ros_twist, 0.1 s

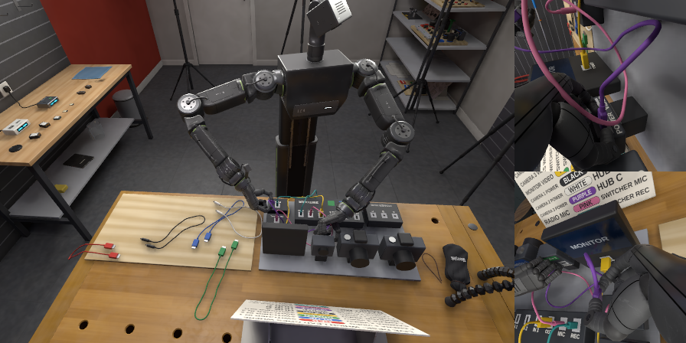R 477 -258 151, 7 92 -38, 84 -26 -48, 3, tips 15 26 91, 16 46 92, 6 37 53, -9 36 47, -18 35 43. L 620 -100 70, 76 -27 -59, 34 94 0, 11, tips 16 -23 90, 14 -56 92, 6 -37 59, -9 -34 52, -18 -34 46. Base. Camera 1132 -398 925, -73 10 -68, 16 99 -4

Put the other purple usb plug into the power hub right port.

right_twist: {linear: {x: 0.000, y: 0.000, z: 0.000}, angular: {x: 0.00, y: 0.00, z: 0.00}}
right_gripper: {position: 0.000}
right_thumb: {thumb_x: 0.000, thumb_y: 0.000, thumb_z: 0.000}
right_index: {index_x: 0.000, index_y: 0.000, index_z: 0.000}
right_middle: {middle_x: 0.000, middle_y: 0.000, middle_z: 0.000}
right_ring: {ring_x: 0.000, ring_y: 0.000, ring_z: 0.000}
right_little: {little_x: 0.000, little_y: 0.000, little_z: 0.000}
left_twist: {linear: {x: -0.045, y: 0.031, z: -0.003}, angular: {x: 0.12, y: 0.16, z: 0.17}}
left_gripper: {position: 0.011}
left_thumb: {thumb_x: 0.000, thumb_y: 0.000, thumb_z: 0.000}
left_index: {index_x: 0.000, index_y: 0.000, index_z: 0.000}
left_middle: {middle_x: 0.000, middle_y: -0.002, middle_z: 0.011}
left_ring: {ring_x: 0.000, ring_y: 0.004, ring_z: 0.019}
left_little: {little_x: 0.000, little_y: -0.006, little_z: 0.012}
cmd_vel: {linear: {x: 0.000, y: 0.000}, angular: {z: 0.00}}
